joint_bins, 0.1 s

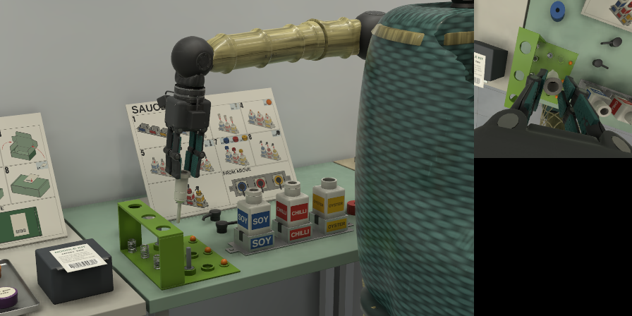R joints 95 8 89 105 91 83 -84, 577 245 196, 6 10 -99, 3 -99 -10, 31. Torso joints 658. Camera -858 918 660, 84 -47 -27, -49 -87 -1

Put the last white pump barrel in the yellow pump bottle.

122 136 130 137 112 114 125 0 128
